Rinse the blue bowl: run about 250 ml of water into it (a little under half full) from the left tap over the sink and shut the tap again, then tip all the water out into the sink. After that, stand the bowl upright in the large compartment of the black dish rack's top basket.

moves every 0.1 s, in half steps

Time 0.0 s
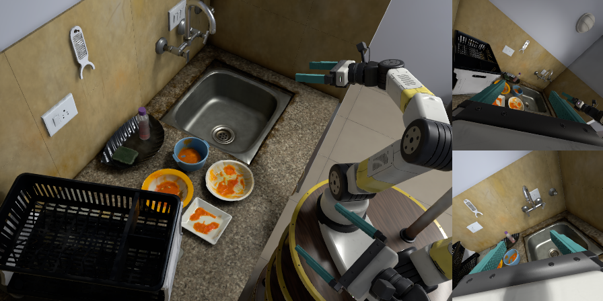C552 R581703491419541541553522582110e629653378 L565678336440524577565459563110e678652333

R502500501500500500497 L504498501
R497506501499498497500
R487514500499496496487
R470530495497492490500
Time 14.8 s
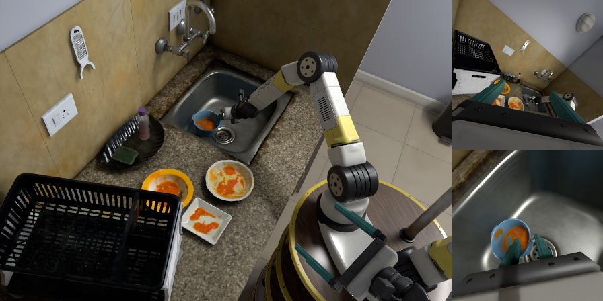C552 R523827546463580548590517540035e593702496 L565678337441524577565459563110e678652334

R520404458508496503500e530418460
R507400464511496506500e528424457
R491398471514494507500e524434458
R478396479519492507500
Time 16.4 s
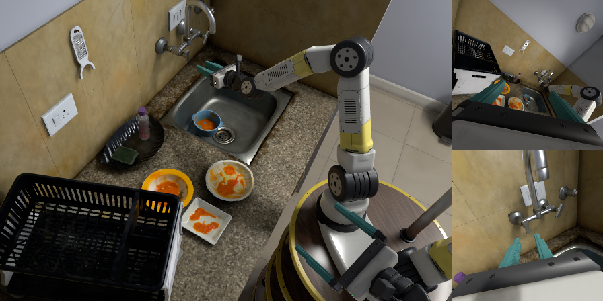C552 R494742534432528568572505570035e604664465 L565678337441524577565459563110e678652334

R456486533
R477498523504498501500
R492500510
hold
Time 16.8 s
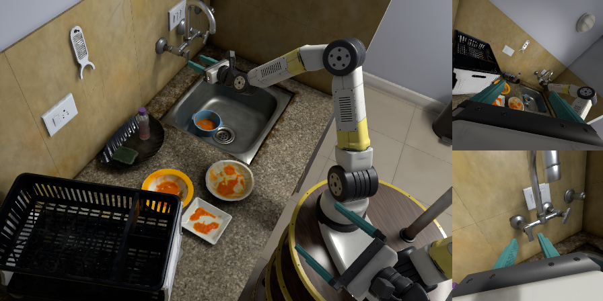C552 R489741538431526568571504571050e601669470 L565678337441524577565459563110e678652334

hold
R503498499
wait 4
R495500509
R482504519
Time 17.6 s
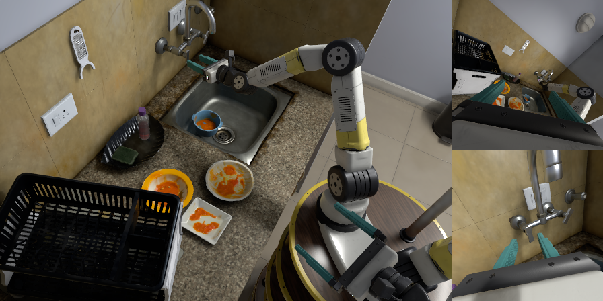C552 R487742539431525568571504571050e600669471 L565678337441524577565459563110e678652334

R471510534
R465514545
R465514543
R471510534500500500460
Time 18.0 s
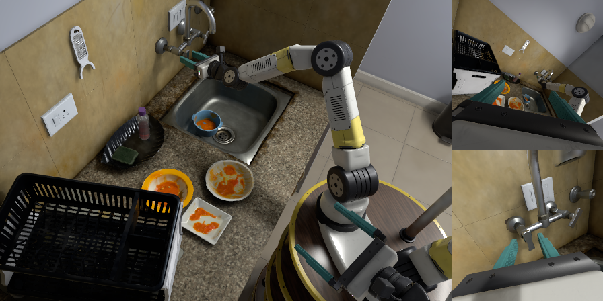C552 R479745548431526568571504571050e595677477 L565678337441524577565459563110e678652334

R479506522499500502460
R491502514499502502460
R498498506
R500498500500500500468
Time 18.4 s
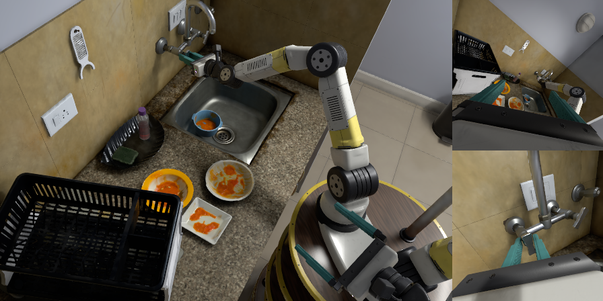C552 R476746551431526568571504570028e593680479 L565678337441524577565459563110e678652334

hold
hold
hold
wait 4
R504496501515502493500
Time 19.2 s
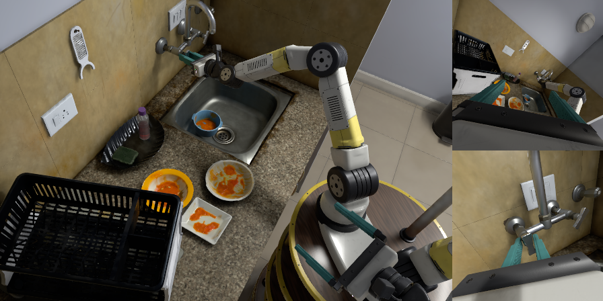C552 R476746551431525568570503571028e593680480 L565678337441524577565459563110e678652334

R504496501529502485500
R504496501534502483500
R504498501535504481500
R504498501535504479500
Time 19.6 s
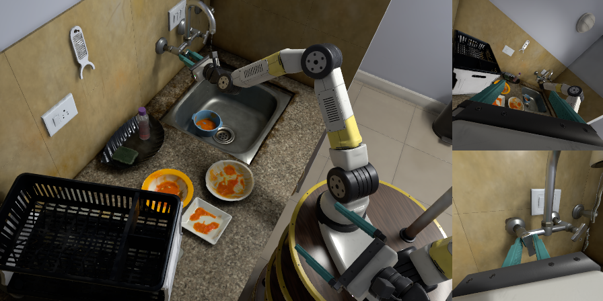C552 R476745551433515573569476569028e589681479 L565678337441524577565459563110e678652334

R504500501534504478500
R503502503533504480500
R505502504535504481500
R505502504535506479500
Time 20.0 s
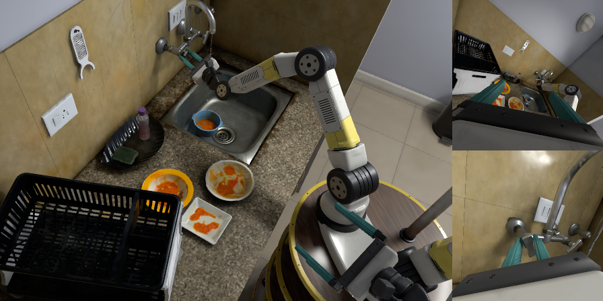C552 R476744551433503575564450559028e584683478 L565678337441524577565459563110e678652334

R505504504534506478500
R506504506533506480500
R506504506535506481500
R507506509535506479500
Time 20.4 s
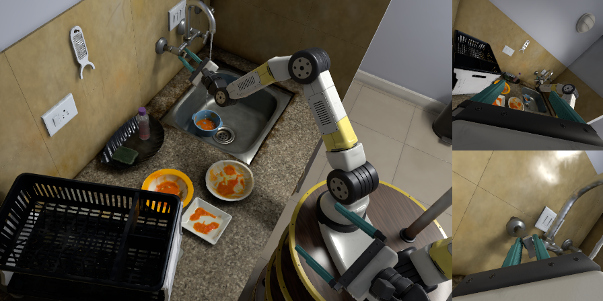C552 R476744550433493574556429543027e580686478 L565678337441524577565458563110e678652334

R507506509535508481500
R509506512535508481500
R509504512535508479500
R510504514535508481500
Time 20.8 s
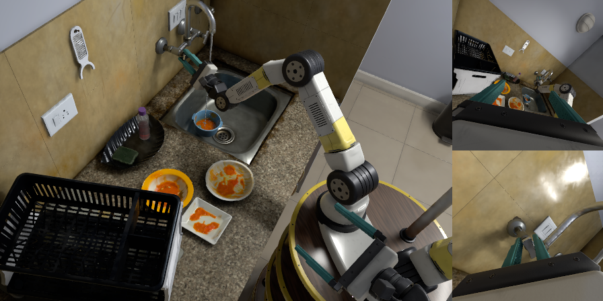C552 R475743549431483571545414523027e576689478 L565678336441524577565458563110e678652334

R510504514537508481500
R511504517537508481500
R511502517533508484500
R512500519522508491500
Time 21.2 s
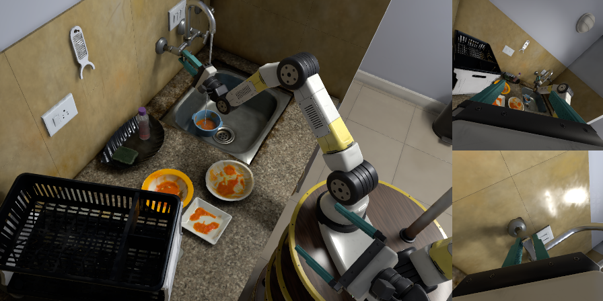C552 R475744548428475565534406501027e573692478 L565678336441524577565458563110e678652334

hold
hold
hold
hold
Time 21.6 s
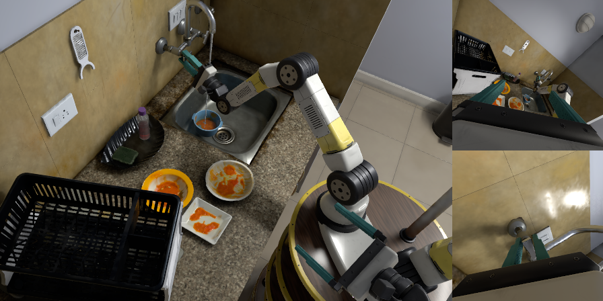C552 R475744548428475565533406500027e573692478 L565678337441524577565458563110e678652334

hold
hold
hold
hold
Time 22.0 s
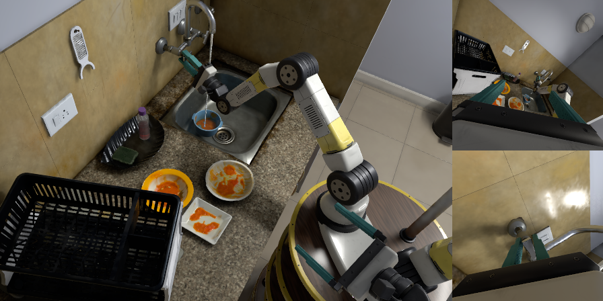C552 R475744548428475565533406500027e573692478 L565678337441524577565458563110e678652334

hold
hold
hold
hold
